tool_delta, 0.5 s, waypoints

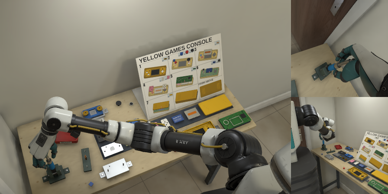R -316 1055 483, 0 100 0, -58 0 -81, 26, tips 15 26 124, 24 68 126, 6 68 125, -10 39 65, -21 39 59. Base. Camera 1993, 3 80 60, 100 -4 0

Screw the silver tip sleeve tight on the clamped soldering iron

R499502499499501464500t500500500i500500500m500501500r500501500l500500500 B500500500
